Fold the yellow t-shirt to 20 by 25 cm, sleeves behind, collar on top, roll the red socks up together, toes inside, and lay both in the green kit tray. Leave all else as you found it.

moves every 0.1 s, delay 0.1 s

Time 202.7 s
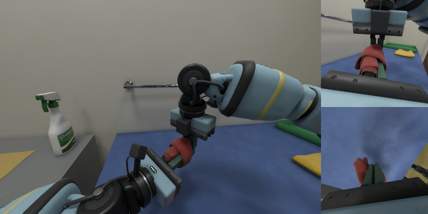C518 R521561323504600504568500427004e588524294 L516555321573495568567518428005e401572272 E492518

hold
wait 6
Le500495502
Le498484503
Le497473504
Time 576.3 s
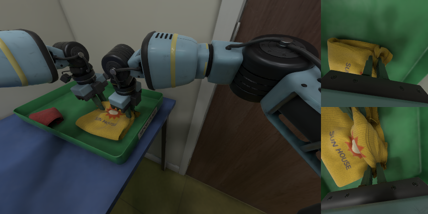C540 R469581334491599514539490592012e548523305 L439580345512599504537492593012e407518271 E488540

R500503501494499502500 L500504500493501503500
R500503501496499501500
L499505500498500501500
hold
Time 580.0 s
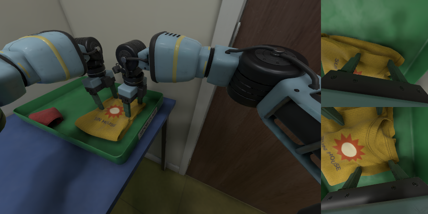C540 R472580341487599505538500593078e549526305 L442579352508600495538501593078e426526279 E488540

R500491500 L499491499
R500490499 L499490499
R500490499 L499489499
R500489498 L500488499501500500500
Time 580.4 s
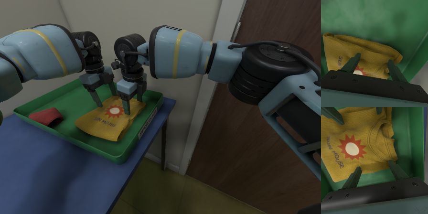C540 R472576341487599505538500593078e549525305 L442575352508600496538501593078e426524278 E488540

R500488498501500500500 L499488498502500500500
R500488496502500499500 L497488497503500500500
R501488495 L497488497503500500500
R502488493501500499500 L496488496502500500500
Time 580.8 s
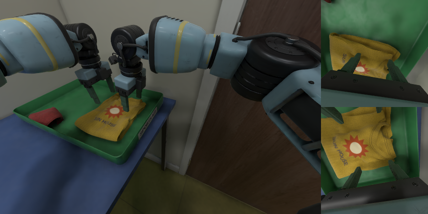C540 R472571340488599507538498592078e549522304 L441570351508600499538498593078e423520277 E488540

R503487493 L496487494502500500500
R502487491501501500500 L496487493502500500500
R502488491501501499500 L495488493503500500500
R502489491501500499500 L495489494
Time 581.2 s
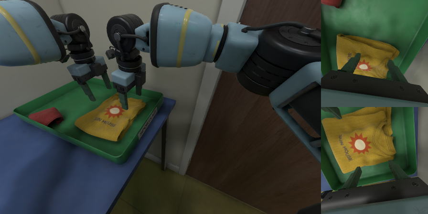C540 R473566337488599509539496592078e551518304 L440564349507600502538495592078e417515273 E488540

R502489491 L495489494502500500500
R502491492501500500500 L496490494
R502492493 L497491494502500500500
R501493494501500499500 L497493495
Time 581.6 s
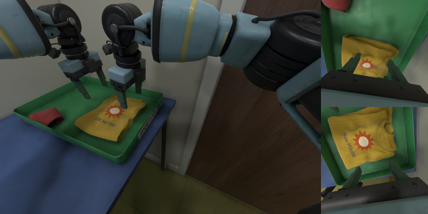C540 R474562333489599510539495592078e552515303 L438560346507600505538493592078e412511270 E488540

R501494495 L497494497
L498497498
hold
hold
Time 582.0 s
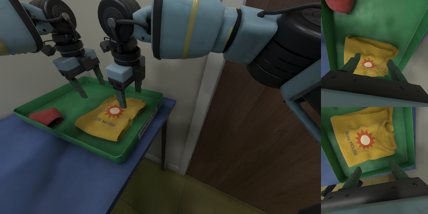C540 R474560331490599511539494592078e553513302 L437558345507600506538492592078e410509268 E488540

R500500500
hold
R499501500 L499500500
R498503501 L498500500
R498505502499500500500 L496499499501500500500
R497506502 L496499499
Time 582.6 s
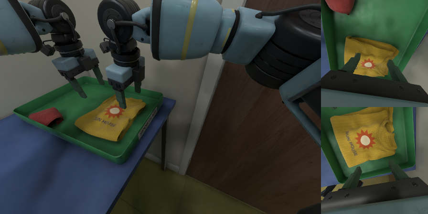C540 R474560332490599511539494592078e552514302 L436558345507600506538492592078e410509268 E488540

R497506502499499500500 L495498498
R496507502499499499500 L495498498
R496508502498500499500 L494498498
R496509502 L494498498501499499500
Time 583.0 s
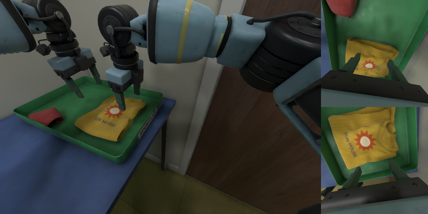C540 R472563332491599509538495592078e551516303 L434557344507599507538491592078e408508267 E488540

R496510503499499500500 L493497498
R496510502498499500503 L494497498
R497510501 L493498498
R497511501498499499500 L493498497501500500500
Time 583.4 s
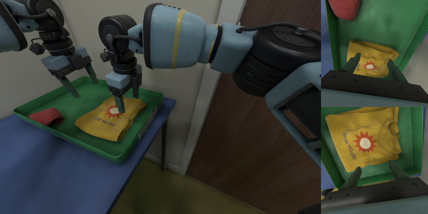C540 R471567333491599506537498593078e548518303 L431556343508599508537490592078e405508265 E488540

R497511501 L493497497501500499500
R498510501 L493497498
R499510501499500500500 L493498498
R499511501 L493498497501500500500
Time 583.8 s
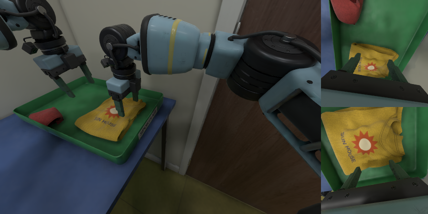C540 R470572334492600504536499593081e546521304 L428555342509599509537488592078e403508263 E488540

R498511501 L493498497
R499510500 L493497498e493504497
R499509500 L495498499500500499500e493507498
R500509501 L495499499e493507498
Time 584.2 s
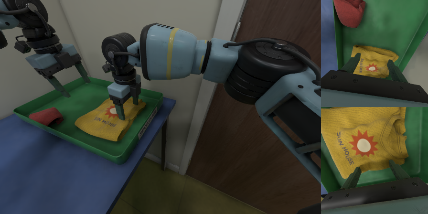C540 R469576334492600503536500593081e546523304 L425554341509599510537487592078e400508262 E488540

R499508500 L495499498
R500506500 L495498498501500500500
R500505500 L497498499
R500504500500500500497 L498499499
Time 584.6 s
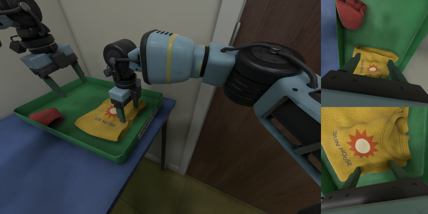C540 R469580334492600503536500593081e546525305 L423553340510599511537486592078e397510261 E488540

hold
L499500500
hold
hold
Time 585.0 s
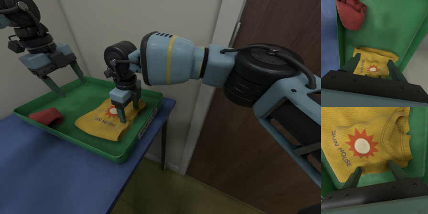C540 R469581334492600503536500593078e546526305 L423553340510599511537486592078e397509261 E488540

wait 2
R500501501500500500503
R500503501
R500504500
R500504500500500500497
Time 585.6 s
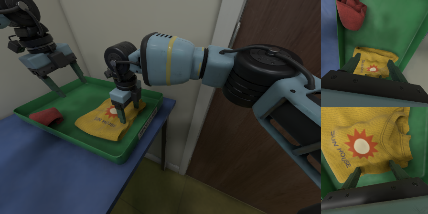C540 R469581334492600503536500593081e546526305 L423553340510599511537486592078e397509261 E488540

R500504500
R500504500
R500503500
R500502500
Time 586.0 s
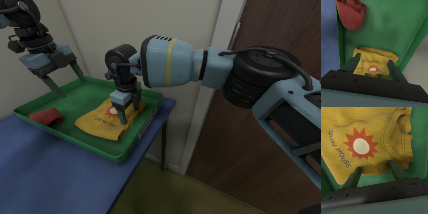C540 R469583334492600503536500593078e546527305 L423553340510599511537486592078e397509261 E488540

hold
R500502500500500500503
hold
hold
R500501500500500500497
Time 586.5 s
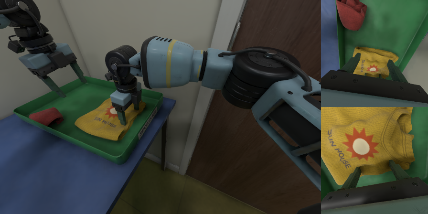C540 R469583334492600503536500593081e546527305 L423553340510599511537486592078e397509261 E488540

hold
hold
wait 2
R500501501500500500505
hold
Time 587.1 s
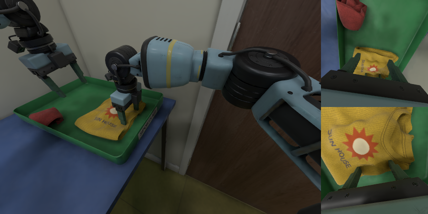C540 R469583334492600503536500593078e546527305 L423553340510599511537486592078e397509261 E488540

R500502501
hold
hold
R500502500
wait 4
R500502501500500500504
hold
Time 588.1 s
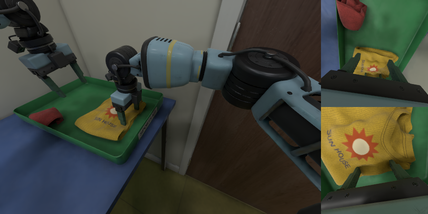C540 R469584334492600503536500593083e546527305 L423553340510599511537486592078e397509261 E488540

R500502501500500500504
hold
R500502501500500500505
hold
